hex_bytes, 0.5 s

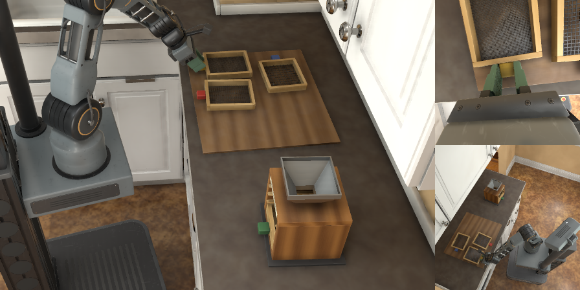R -27 1012 1384, 57 82 9, 14 1 -99, 25. Base. Camera 1043, 2 70 71, 100 -3 0

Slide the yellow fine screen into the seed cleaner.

96C98C5E3800800800FF1800800800
